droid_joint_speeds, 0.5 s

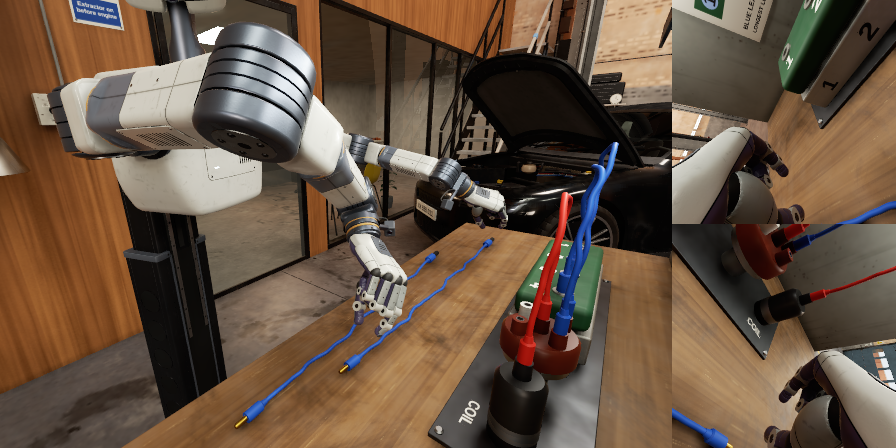R joints 94 15 -120 107 63 -105 114, 474 -144 899, -19 -46 -87, 88 -47 6, 16, tips 15 25 125, 15 69 125, 7 43 74, -10 40 66, -21 39 60. L joints 63 55 -75 80 27 -48 28, 698 436 905, 22 48 -85, -97 20 -14, 20, tips 15 -22 125, 15 -71 125, 6 -43 74, -10 -40 66, -21 -39 59. Torso joints 716. Base. Camera 582 -568 1202, -34 89 -30, 94 35 -3

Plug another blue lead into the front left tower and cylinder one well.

[-0.18, -0.29, -0.12, -0.27, 0.10, -0.15, -0.24, 0.83, 0.000, 0.000, 0.000, 0.000, 0.000, 0.000, 0.000, 0.000, 0.000, 0.000, 0.000, 0.000, 0.000, 0.000, 0.000, -0.02, 0.00, -0.17, -0.42, -0.07, 0.42, -0.48, 0.79, 0.000, 0.000, 0.000, 0.000, 0.000, 0.000, 0.000, 0.000, 0.000, 0.000, 0.000, 0.000, 0.000, 0.000, 0.000, -0.002, 0.000, 0.000, 0.000]
